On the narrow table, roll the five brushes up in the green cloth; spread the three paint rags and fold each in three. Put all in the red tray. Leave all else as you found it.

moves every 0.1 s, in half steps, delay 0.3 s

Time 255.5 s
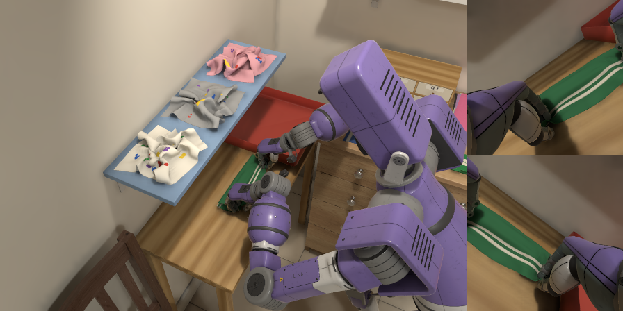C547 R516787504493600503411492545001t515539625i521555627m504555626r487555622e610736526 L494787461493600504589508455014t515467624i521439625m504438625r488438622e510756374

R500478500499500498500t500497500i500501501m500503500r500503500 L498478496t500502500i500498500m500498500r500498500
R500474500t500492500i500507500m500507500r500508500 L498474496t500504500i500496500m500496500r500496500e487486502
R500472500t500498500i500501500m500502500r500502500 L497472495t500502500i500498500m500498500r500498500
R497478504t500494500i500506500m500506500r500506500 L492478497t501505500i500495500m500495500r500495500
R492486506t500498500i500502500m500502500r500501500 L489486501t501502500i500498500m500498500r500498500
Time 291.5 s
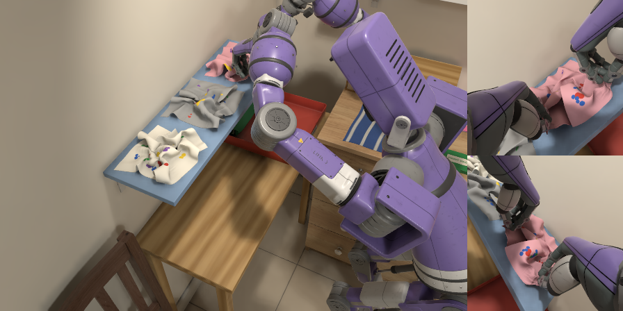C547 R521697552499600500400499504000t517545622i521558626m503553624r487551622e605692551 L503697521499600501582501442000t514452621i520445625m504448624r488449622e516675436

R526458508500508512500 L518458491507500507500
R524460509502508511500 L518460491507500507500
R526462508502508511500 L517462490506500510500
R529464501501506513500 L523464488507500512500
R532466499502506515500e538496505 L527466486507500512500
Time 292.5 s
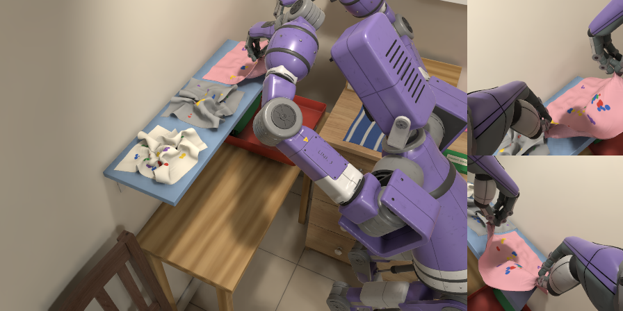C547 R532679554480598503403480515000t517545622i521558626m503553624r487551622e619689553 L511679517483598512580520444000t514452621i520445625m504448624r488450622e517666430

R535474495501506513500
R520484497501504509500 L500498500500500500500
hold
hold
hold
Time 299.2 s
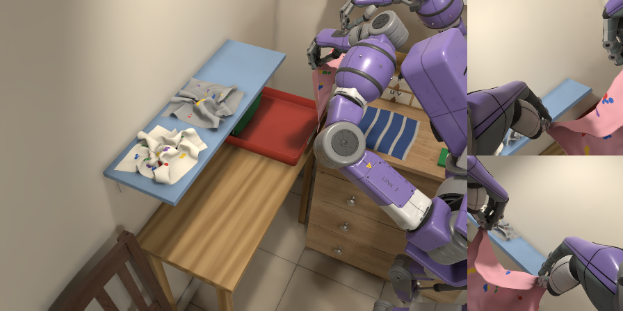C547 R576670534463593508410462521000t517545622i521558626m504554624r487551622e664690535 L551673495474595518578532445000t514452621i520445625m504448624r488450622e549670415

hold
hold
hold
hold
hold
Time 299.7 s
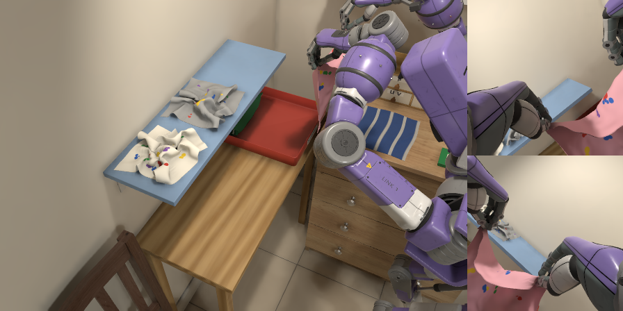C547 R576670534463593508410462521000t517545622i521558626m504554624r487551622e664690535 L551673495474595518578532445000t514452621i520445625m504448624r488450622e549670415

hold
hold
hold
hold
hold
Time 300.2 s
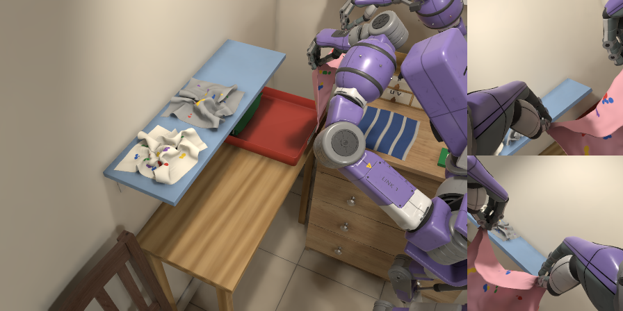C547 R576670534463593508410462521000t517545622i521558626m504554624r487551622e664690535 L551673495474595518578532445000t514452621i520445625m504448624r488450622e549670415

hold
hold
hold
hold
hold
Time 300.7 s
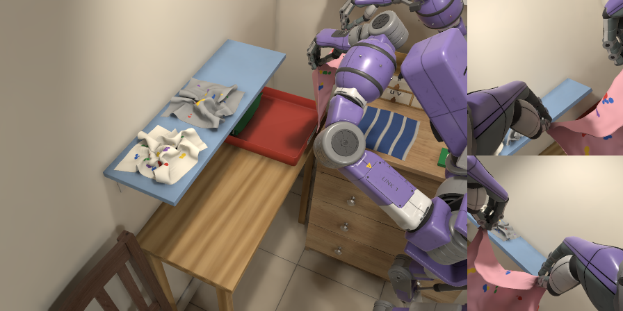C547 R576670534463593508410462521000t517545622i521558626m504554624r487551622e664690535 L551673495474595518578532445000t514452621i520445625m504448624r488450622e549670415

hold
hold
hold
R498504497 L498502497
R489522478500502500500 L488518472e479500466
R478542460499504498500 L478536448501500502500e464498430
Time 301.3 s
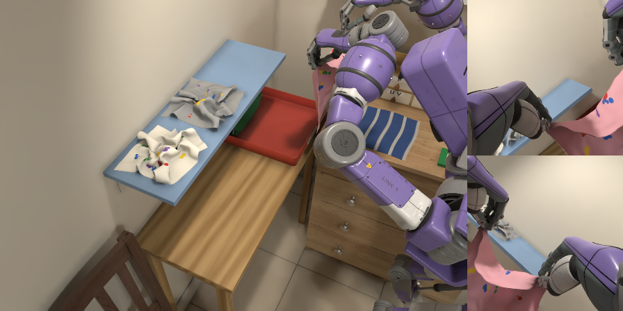C547 R576670534463593508410462521000t517545622i521558626m504554624r487551622e664690535 L551673495474595518578532445000t514452621i520445625m504448624r488450622e549670415

R471552450501504497500 L472544435e461504421
R472552451501504497500 L473546437e463518429
R473554453498504497500 L474548439500500500500
R473554453498504497500 L474550439
R473554453499504498500 L475546440500500500500
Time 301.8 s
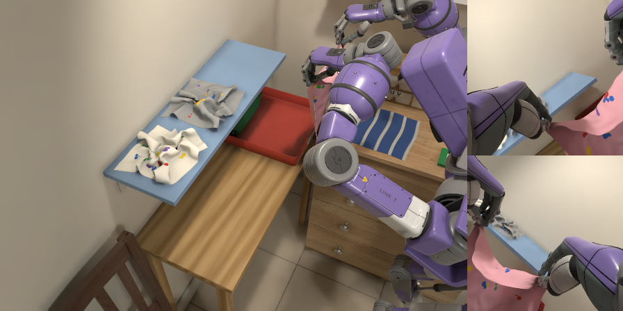C547 R571679525465593510410463524000t517545622i521558626m504554624r487551622e663692536 L546680484473594519577533446000t514452621i520445625m504448624r488450622e543671403

R475556452499504498500 L475550440
R477558455 L475554445
R478560457499502498500 L476558449e486538438
R477562455 L479560450e491534435
R476562454499500498500 L478560448
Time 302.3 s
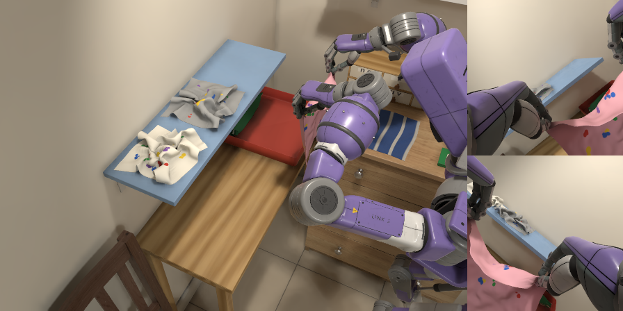C547 R565693514467594510410466527000t517545622i521558626m504554624r487551622e657696536 L539693469472594520577534446000t514452621i520445625m504448624r488450622e534681385

R477562455499500498500 L478564448499500498500
R477562455499502498500e462514495 L479564450498500497500
R478564457 L479564450
R479564459499502498500 L480564451
R480566460 L481566453497500499500
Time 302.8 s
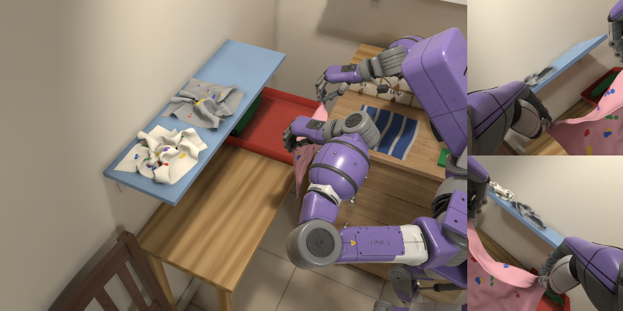C547 R559710501468594510410467529000t517545622i521558626m504554624r487551622e649700536 L533710455473594520577534446000t514452621i520445625m504448624r488450622e532693367

R480564463501502497500 L481564458
R482566467 L483566461499500498500
R485566472e472530489 L485566464
R488566481498500497500e483528492 L488566477498500497500
R494566490497500495500e491530494 L493566488497498495500
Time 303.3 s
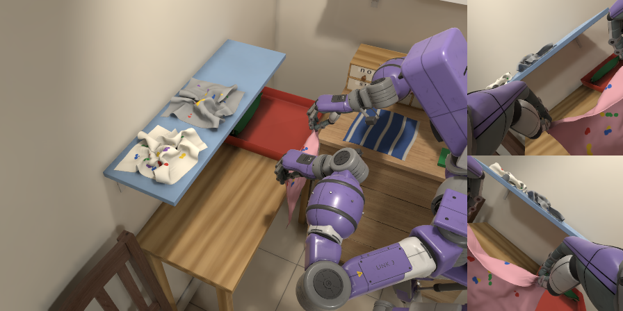C547 R552729489471595510410469531000t517545622i521558626m504554624r487551622e638707534 L527729441474595518577532445000t514452621i520445625m504448624r488450622e535704349

R495566496499500494500e497532495 L493566493496498493500
R493568497498500492500e496532493 L493568493496500493500
R493568497498500492500e495530491 L493568493496500493500
R495566496497500495500e496532490 L492568495496500493500
R495568496497500495500e496530490 L493568497495500496500m500503499
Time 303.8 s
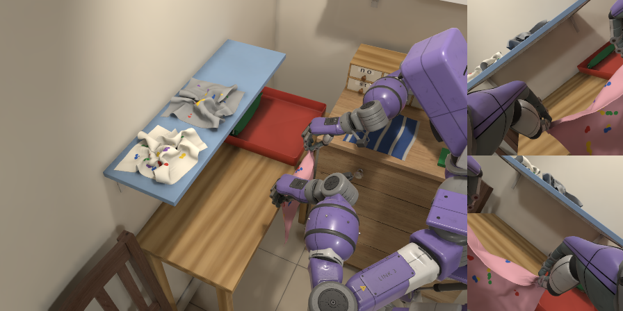C547 R550748485475596509409473531000t517545622i521558626m504554624r487551622e633716532 L525748436478596515579527445000t514452621i520445625m504448624r488450622e539711340

R494568499498500492500 L495566496495500496500
R494566499498500492500 L495566496496500493500
R496562498499500494500 L493562497497500495500i500514495
R497538499 L497538499498500497500
R498514501 L500514500t503487494r500501500
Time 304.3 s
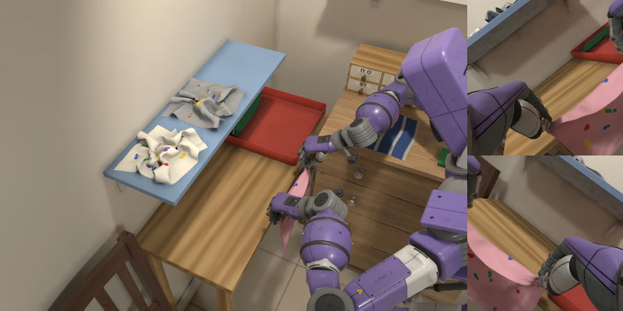C547 R549767484482598506407481532000t517545622i521558626m504554624r487551622e632724530 L523767434484598511580520444000t514452621i520445625m504449624r488450622e541718340

L500500500
hold
Lm501503498
hold
hold
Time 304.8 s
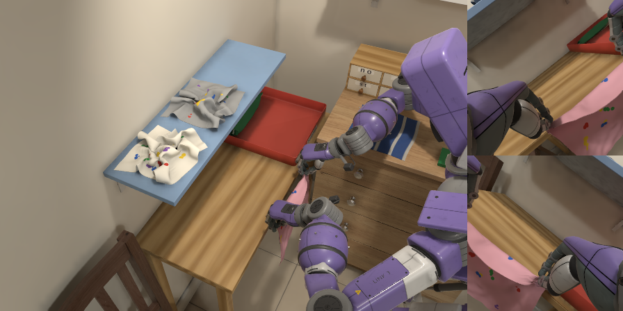C547 R548774484484598506407483532000t517545622i521558626m504554624r487551622e632729528 L523774434486599510581517443000t515452621i522446625m504449624r488451622e541721340

hold
hold
hold
hold
hold
hold
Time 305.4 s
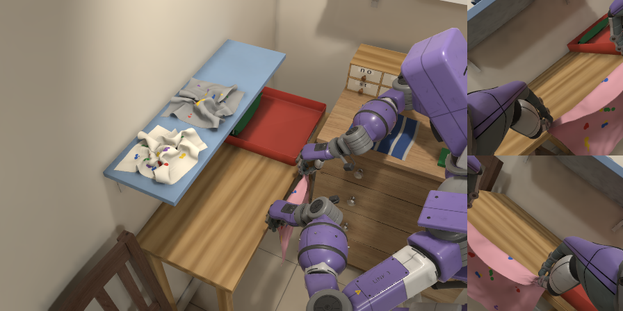C547 R548774484484598506407482532000t517545622i521558626m504554624r487551622e632729528 L523773434486599510581517443000t515452621i523446625m505450623r488451622e541721340

hold
B504500500
B515501500
B530503500
R495504503 B544504500
B554505501
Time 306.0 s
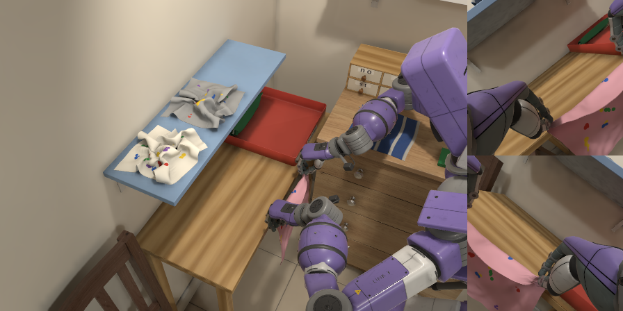C547 R548773485483598506407482532000t517545622i521558626m504554624r487551622e632729529 L522773434486598510581517443000t515452621i523446625m505450623r488451622e541721340

B555505501
B551504500
B542503500
B529502500
B513501500
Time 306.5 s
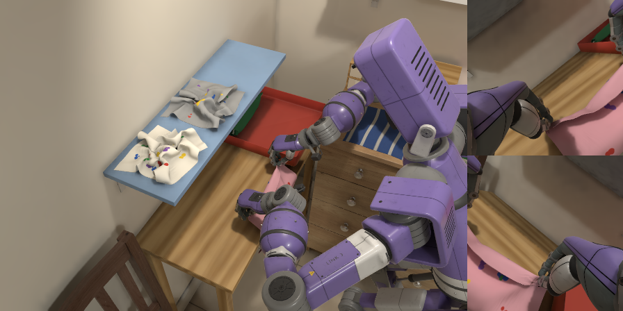C547 R524774496484598506407483532000t517545622i521558626m504554624r487551622e610729539 L498774446486599510581517444000t515452621i523446625m505450623r488451622e520721351

hold
hold
B501500500
hold
hold
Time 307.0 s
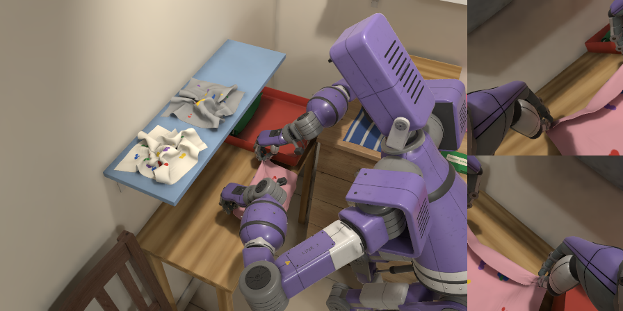C547 R515773501484598506407483532000t517545622i521558626m504554624r487551622e598729545 L489773451486599510581517444000t515452621i523446625m505450623r488451622e507721357

hold
hold
hold
hold
hold
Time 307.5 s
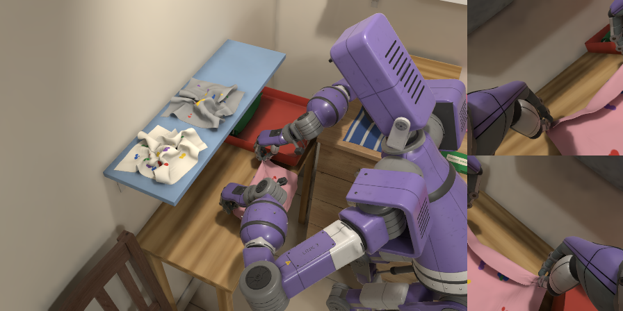C547 R514773501483598506407482532000t517545622i521558626m504554624r487551622e598729546 L489773451486599510581517444000t515452621i523446625m505450623r488451622e507721357

hold
hold
hold
hold
hold
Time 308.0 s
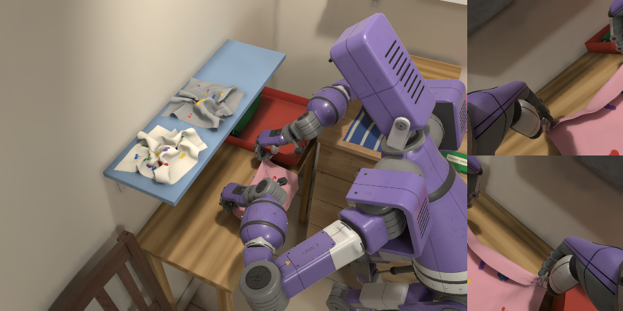C547 R514773501484598506407482532000t517545622i521558626m504554624r487551622e598729546 L489773451486599510581517444000t515452621i523446625m505450623r488451622e507721357

hold
hold
hold
hold
hold
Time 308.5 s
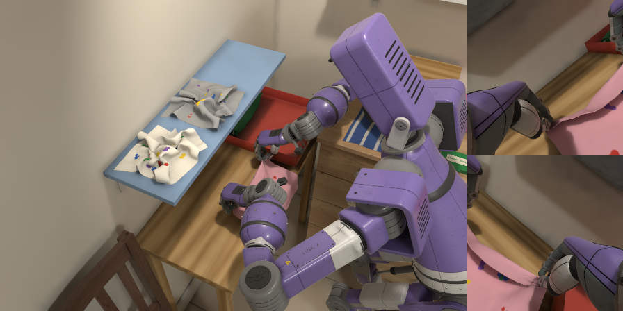C547 R514773501484598506407482532000t517545622i521558626m504554624r487551622e598729546 L489773451486599510581517444000t515452621i523446625m505450623r488451622e507721357

hold
hold
hold
hold
hold
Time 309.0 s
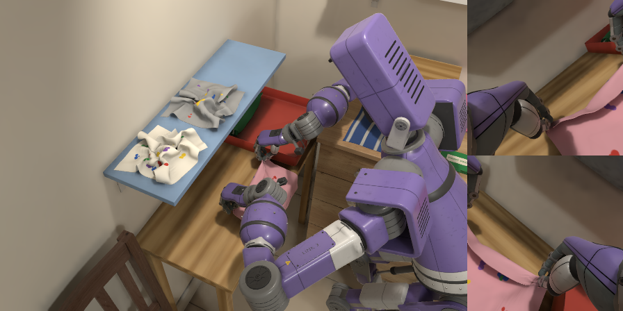C547 R514773501484598506407482532000t517545622i521558626m504554624r487551622e598729546 L489773451486599510581517444000t515452621i523446625m505450623r488451622e507721357

hold
hold
hold
hold
hold
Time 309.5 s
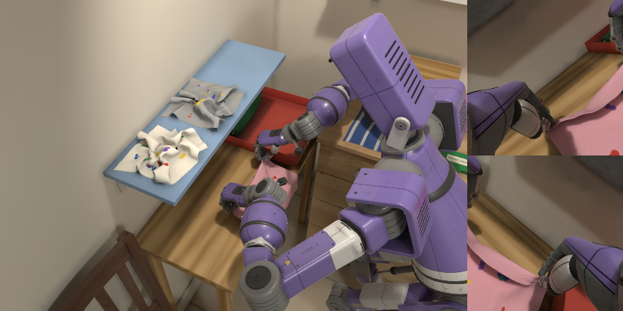C547 R514773501484598506407482532000t517545622i521558626m504554624r487551622e598729546 L489773451486599510581517444000t515452621i523446625m505450623r488451622e507721357

hold
hold
hold
hold
hold
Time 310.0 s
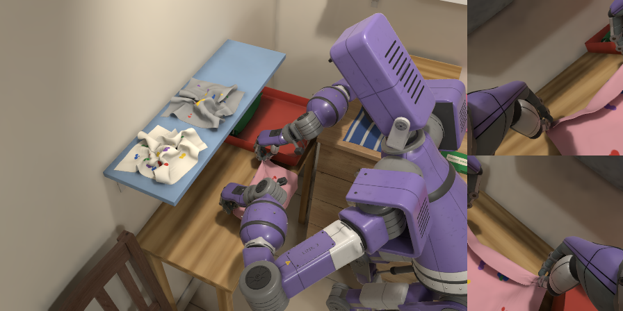C547 R514773501484598506407482532000t517545622i521558626m504554624r487551622e598729546 L489773451486599510581517444000t515452621i523446625m505450623r488451622e507721357

hold
hold
hold
hold
hold
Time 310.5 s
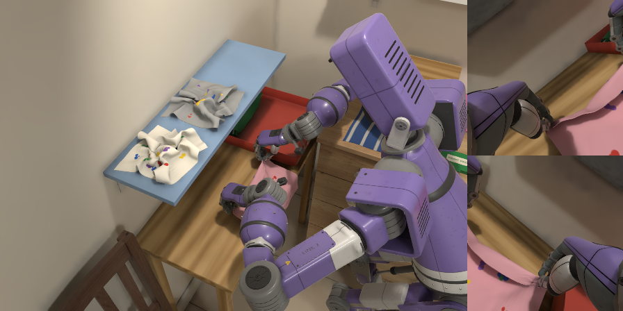C547 R514773501484598506407482532000t517545622i521558626m504554624r487551622e598729546 L489773451486599510581517444000t515452621i523446625m505450623r488451622e507721357

hold
R487506506498500497500 L484506505499500498500
R472514512499500494500 L470514512497500495500
R466516514499500494500 L464516515497500495500
R466514514497500495500 L463514513497500495500
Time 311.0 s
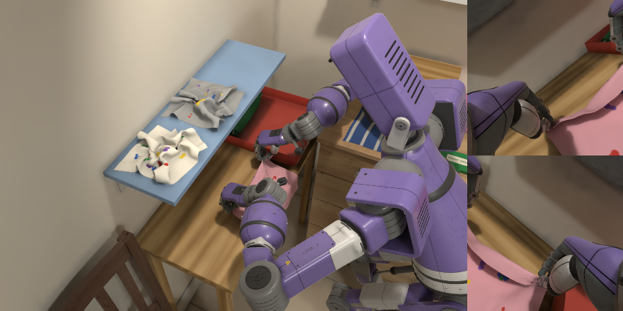C547 R514774501484599506407483532000t517545622i521558626m504554624r487551622e598729546 L488774451486599509581517444000t515452621i523446625m505450623r488451622e507721357

R469512514497500495500 L465514512497500495500
R468514513499500494500 L465514512497500495500
R466514514499500494500 L463514513497502495500
R468514513497500495500 L463512513497500495500
R467512515497502495500e478492490 L462512514496500493500
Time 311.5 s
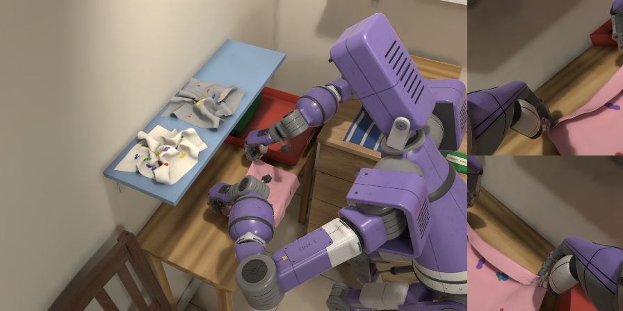C547 R506777505489599504406489532000t517545622i521558626m504554624r487551622e594729544 L480777454491599506582511443000t515452621i523446625m505450623r488451622e505722362

R467510515498500492500 L463510516496500493500
R465510516498500492500 L461510517494500494500e487494532
R464510515498500492500 L461512517494500494500
R465510516498500492500 L461508517496500493500
R467508515498500492500 L463508516496500493500
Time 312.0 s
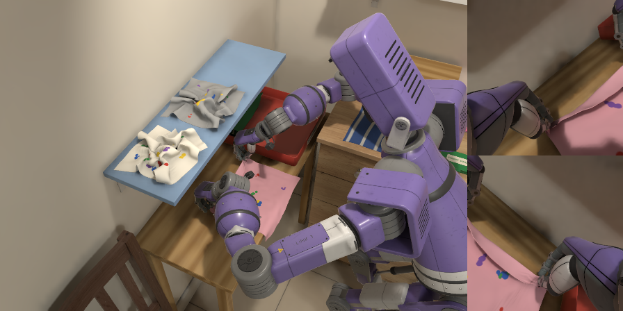C547 R496781509497600501406497533000t517545622i521558626m504554624r487551622e587728540 L468781459498600502582503443000t515452621i523446625m505450623r488451622e503722368

R469508514498500492500 L464510515496500493500
R472508515498500492500 L467510515496500493500
R475508513499500494500 L471506513495500496500
R480508510 L478506511
R482506509499500498500 L482506509499500498500
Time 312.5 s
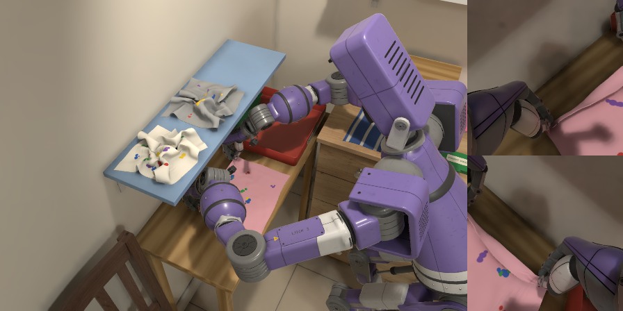C547 R487784513505600498406505533000t517545622i521558626m504554624r487551622e579727535 L458784463505600497582495442000t515452621i523446625m505450623r488451622e500722378

R484506508 L481506507
R485506507499500498500 L482504509499500498500
R488506507 L485504507
R492504502499500498500 L491502505
hold
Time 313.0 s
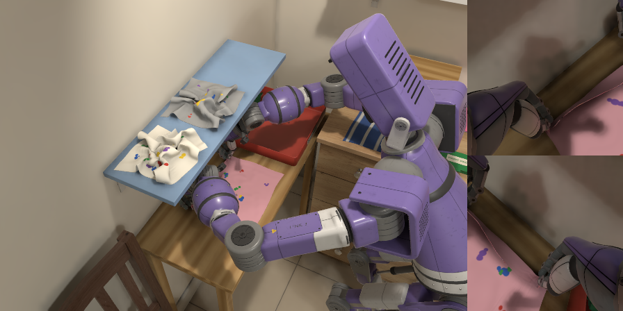C547 R483786516508600497406509532000t517545622i521558626m504553624r487551622e574727531 L453786465507600495581491442000t515452621i523446625m505450623r488451622e499723385

hold
R501498502
L500502500499500498500
hold
L500500500
hold
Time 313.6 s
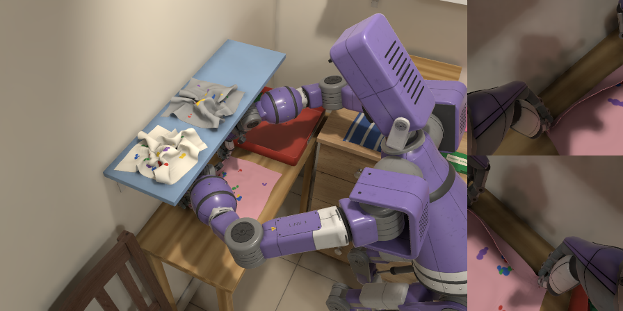C547 R481786517509599496406510532000t517545622i521558626m504553624r487551622e572727530 L451786467508600495581491442000t515452621i523446625m505450623r488451622e499723387

R498500501501500502500t500513494i499486495m500497499 L499498498501500502500t502489495i498511495m500501499r500499500
R497500502502500503500t499504498i499492497m500500501r500503500 L497500499502500503500t501499500i499505498m499498501r500496500
R497502502503500505500t498491501i499501499m500507501r500508499 L497500502503500505500t500511502i500497499m499492502r500492500
R495502503501500506500t498487502i500504499m500509501r500511500 L497500502504500507500t500517503i499492500m499488502r500487500
R493498504500500504500t498488503r500508500e501494502 L497500502t500512502i499495500m500493501r500492500
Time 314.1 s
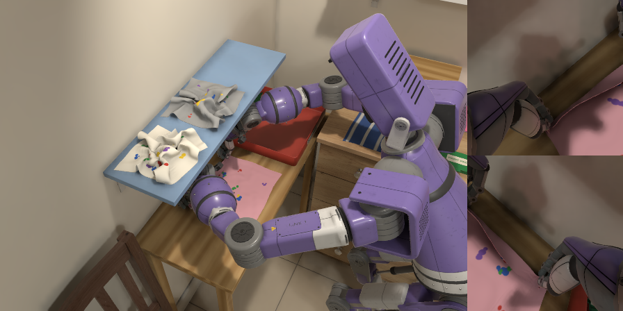C547 R481786517508600497406509532000t517544622i521558626m504554624r487551622e572727530 L451786466508600495581491442000t515452621i522446625m505450623r488451622e498723387

R492496502t499491502i500507501m500506501r500507500 L495498503t500510502i499492501m500493501r500492500
R492494502t500494500i500505500m500505500r500505500 L495494503i499496500
R491492505t500495499i500505500m500504500r500505500 L495492503t500506500i500494500m500494500r500494500
R493484504502500503500t500497500i500503500 L497486502502500503500i500497500m500497500r500497500
R497478502504500510500t500497500i500503500m500503500r500503500 L500480500505500509500t500504500i500496500m500496500r500496500e500488484
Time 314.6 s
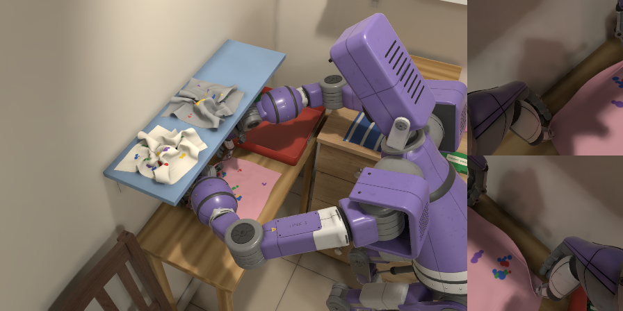C547 R479786518505600498406505533019t515530625i521564625m504564625r487564621e572727530 L449786467504600497582495442016t515469625i521437625m504437625r488437621e499724387

R498474501504500514500t500497500i500503500m500504500r500503500 L503474498508500509500t500504500i500497500m500497500r500497500
R500470500504500514500m500503500r500503500 L505470497509500511500i500497500m500497500r500497500
R500478500504500510500 L503476498505500509500t500502500
R500490500 L502490499502500503500
L500498500t500501500
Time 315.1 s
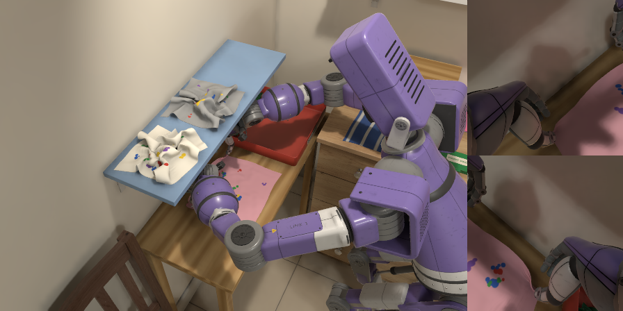C547 R477781519499600500405499533029t514525624i521569625m504569625r487569622e574726531 L449781467499600500582501442028t515474624i521432625m504431625r488431622e499721384

hold
hold
R494510501498508497500 L504512507499492498500
R488522503497516495500 L508522514497484495500
R487526501498518492500 L508528514496482493500
R491524501498518492500 L506524513497482495500
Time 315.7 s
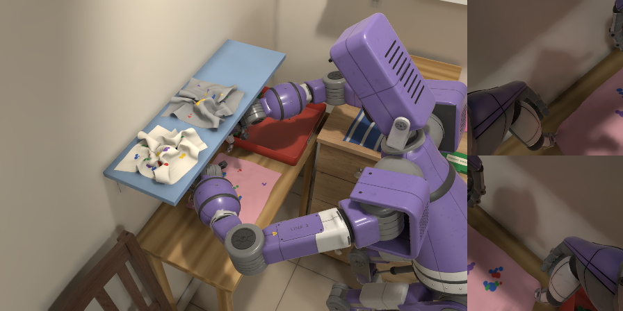C547 R477778519495600502406494533031t514524624i521570625m504570625r487571622e575725533 L449778467496600503582505442032t515477624i521430625m504430625r488429622e499721382

R496520500 L504520507498488497500
R498518501500504500500 L503518501
R500516500 L500516500
R500516500 L500514500
R500512500 L500510500
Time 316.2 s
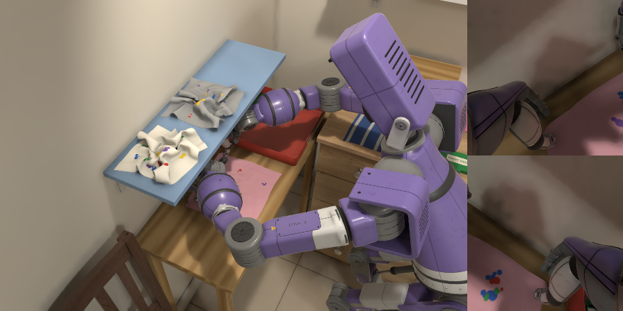C547 R475784519500600500411500545032t514524624i521570625m504570625r487571622e570727527 L451784470500600500589500455032t515477624i521430625m504430625r488429622e499724388

R500508500 L500508500
R500506500 L500508500
R500506500t501502500i500499500m500498500r500498500 L500508500t500498500i500502500m500502500r500502500
R502504499t501504500m500499500r500494500 L502506499t501491498i500505499m500503499r500506500
Rt501510498i500496499m500498499 L503506498t502485497i500508498m500504499
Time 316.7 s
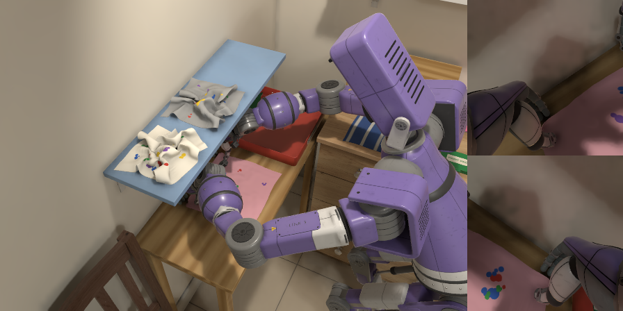C547 R475788519500600500411500546032t514524624i521570625m504570625r487571622e570729526 L451788470500600500589500455032t515477624i521430625m504430625r488429622e499726389

R503504498t500503500i500497500m500497500r500498500 L503506498t502479494i499511497m500506498r500504500
Rt500503500i500499500m500498500r500498500 L503504498t502483495i499510498m500506499r500503500
R504502500t501509498i500495499m500496499r500498500 L505504497t501489496i500507498m500505499r500503500
R506502499t502518494i499490497m500494498r500497500 L505502497t500494498i500505499m500504499r500504500
Rt502517494i499489497m500494498r500497500 L505502497t500493498i500506499m500503500r500504500
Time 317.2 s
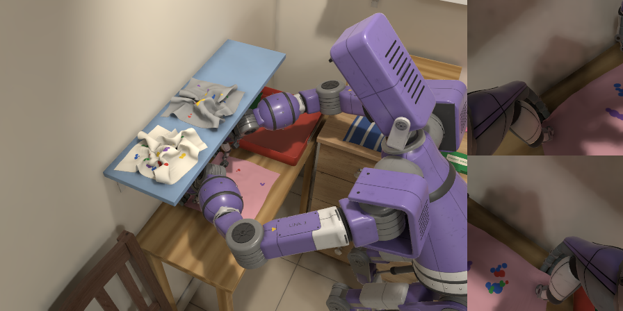C547 R475788519500600500411500546022t515530623i521567625m504568625r487566622e570730526 L452788470500600500589500455011t516462621i521439623m504434624r488435622e499726389

R503500498t501511496m500495499r500497500 L503502498m500503500
R503500498t499485505i501508503m500502502e500494504 L505502497t501492498i500508498m500503500r500503500
R503500498m500499502r500495500 L505504497t501492497i500509497m500503499r500503500
R503500498 L505504497t501491497i499510497m501503500r500503500e499494498
R503502498m500496501r500495500 L505504497
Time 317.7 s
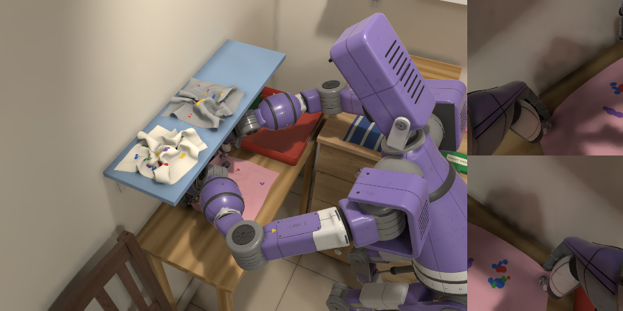C547 R476789518500600500411500546000t516545619i520559623m504560623r487562622e571730527 L453788469500600500589500455000t516455620i521442624m504441623r488441622e499726387

R503504498m500496500r500495500 L505504497t501490496m500502500r500502500
R506504499m500495500r500495500 Li500512496m500503499r500502500
Rm500495500r500494500
Rm500495500r500494500 Lt501489495m500503499
R500504500m500495500 Lr500501500
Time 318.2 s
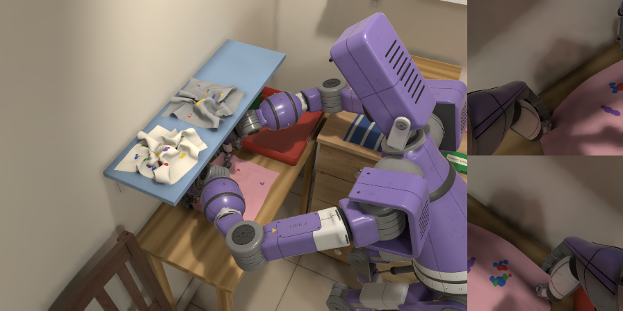C547 R477788518500600500411500546015t515532624i521566625m504558625r487555622e571729528 L454788469500600501589501455000t516455621i520441625m504444623r488444622e499725387

Rm500495500
Rt500499501i500499500r500501500 Li499512496
Rt500508498i499494498m500498498r500505500
Rt501517495i499488497m501496497r500504500
Rt502522492i499487496m501495497 L502506499t501488495m500502499
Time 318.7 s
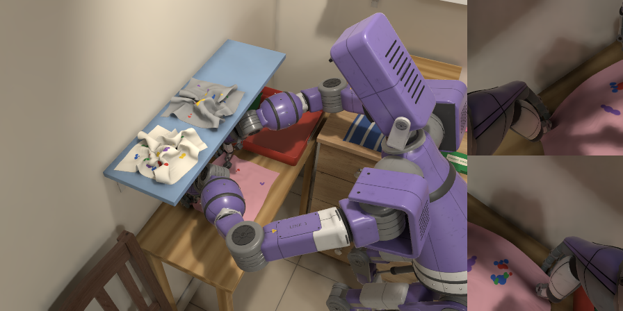C547 R478788517500600500411500546012t516532624i521567626m504550625r487548622e572729528 L454788469500600500589501455000t517455621i521442625m504445623r488446622e499725386

hold
Rm500494498r500499500
Li499513496r500501500
Rt500513495i500494498r500498500 Lm500503500
Ri500493498m501494497 Li499513495
Rt500513495 Lt501486494r500501500
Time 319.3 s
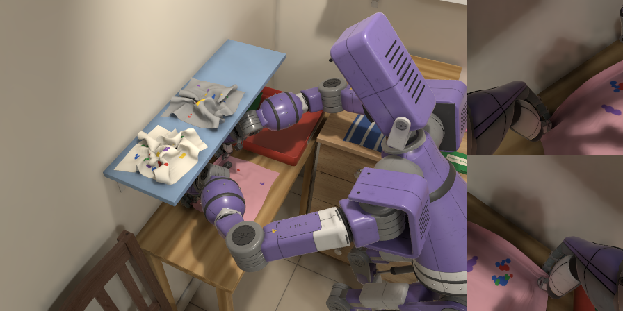C547 R478789517500600500411500546000t517543621i520556623m504547624r487551622e572729528 L454788469499600501589501455000t517455621i521442625m504446623r488447622e499725386

Rt500514494m501493497r500499500 Li499513495m501503499
hold
R500500500 L502504499
R502494499 L503498498
R503486498501500502500i500492497 L505488497500500500500i499514495
R507478496 L503480498501500502500
R509478495501500502500 L503480498500500504500r500501500
R512480493502500503500 L509480495500500504500t501485494m500503498
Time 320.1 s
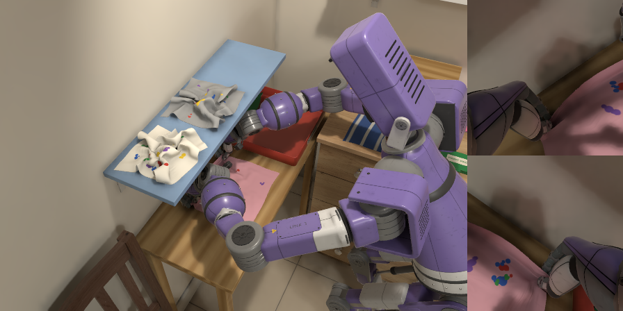C547 R478788517500600500411500546000t518543622i521556623m505547625r487549622e572729528 L454788469500600500589500455000t517455621i521442625m505447624r488448622e499725386

R516480492501500506500 L515478491503500505500
R520480490502500508500 L520480490503500505500
R523484488503500505500 L523482488503500505500m500504498
R527486486503500505500 L527486486504500507500i500515494
R528488485504500507500 L530490484504500507500
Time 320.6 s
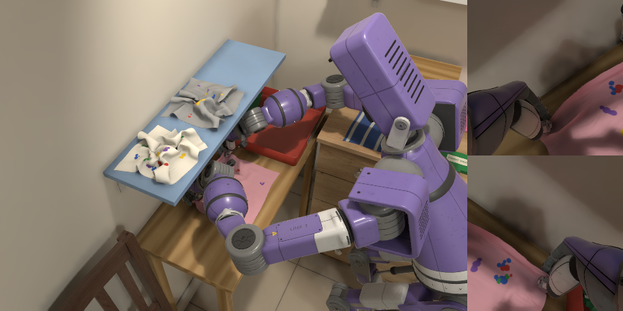C547 R481782516496600502411496546000t518543622i521556623m505547625r487549622e575727532 L457782467496600502589504455000t516455622i520442626m504447624r488449622e499724382

R532492483504500510500e523500519 L533492485502500508500
R535496484502500508500 L533494485502500508500e505496474
R533500485504500507500 L533500485504500507500t500485493
R532506483504500507500 L532506483505500509500
R532510483504500507500 L532512483505500509500
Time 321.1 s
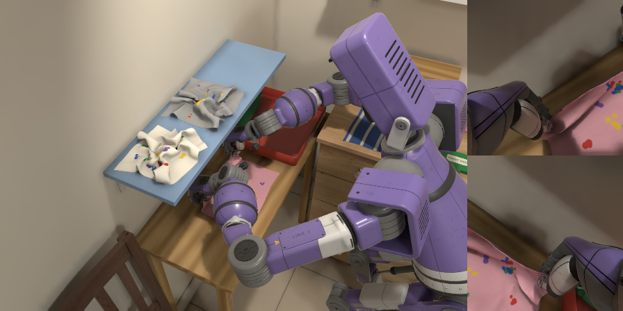C547 R487779512490599505412489546000t518543622i521556623m505547625r487549622e581728537 L463779464490599505589511455000t517455622i522442626m504447624r488449622e501724375

R532512483504500507500 L533512485504500507500
R528516485504500507500 L528514485501500506500
R525518487503500505500 L525518487501500506500
R523520488503500505500 L523520488503500505500
R520518490503500505500 L522518489503500505500
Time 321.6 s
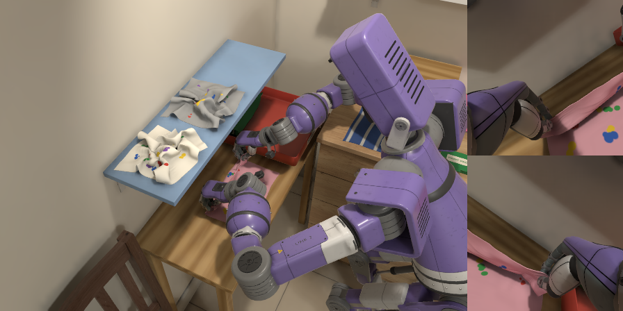C547 R497780508482598509413480545000t518543622i521556623m505547625r487549622e587731539 L473780459482598510587521456000t517455622i522442626m504448623r488449622e503726368

R515516493 L516516492
R511514495e505502501 L511514495
R507512496e503500501 L505512497
R505510497e502502499 L503510498
L503506498
